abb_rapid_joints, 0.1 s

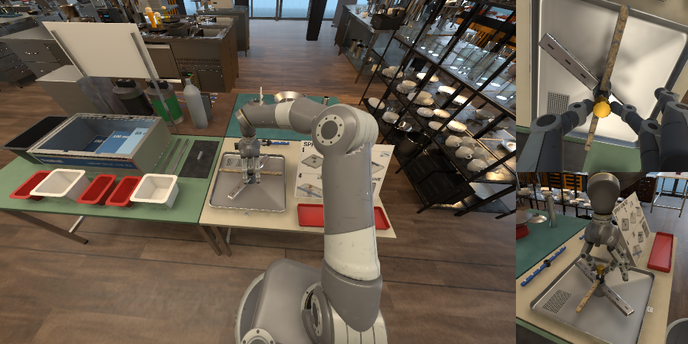R joints -14 45 37 83 -49 72 -167, 555 392 127, 0 1 -100, -91 -41 0, 26, tips 0 -26 176, 30 97 176, 0 23 178, -30 95 176. Torso joints 711. Base. Camera 13 180 789, 60 19 -78, 30 -95 0
MoveAbsJ [-14.1,45.4,37.5,82.8,-49.3,72.5,-167.0], vmax, fine, tool0;
g_MoveTo 25.6;
Set_thumb [0.0,-26.1,175.5];
Set_index [30.3,97.5,175.6];
Set_middle [0.0,22.8,178.0];
Set_ring [-30.3,94.6,176.0];
Set_torso [711.2];
Set_base [0.0,0.0,0.0];

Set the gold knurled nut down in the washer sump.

MoveAbsJ [-15.1,45.2,36.4,80.6,-48.7,74.4,-163.2], vmax, fine, tool0;
g_MoveTo 10.9;
Set_thumb [0.0,-12.8,170.9];
Set_index [30.3,97.8,175.5];
Set_middle [0.0,2.6,170.6];
Set_ring [-30.3,94.5,176.1];
